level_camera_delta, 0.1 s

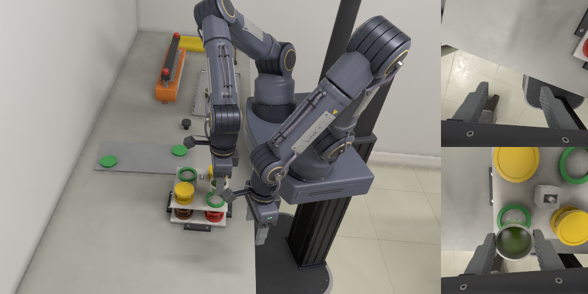R 58 809 795, 0 100 1, -8 -1 100, 47. L 150 802 638, 0 100 0, -25 0 97, 66. Base. Camera 962, 5 65 76, 100 -8 0

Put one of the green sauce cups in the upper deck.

R499507499499500500498 L500500499500500500500 B500500500
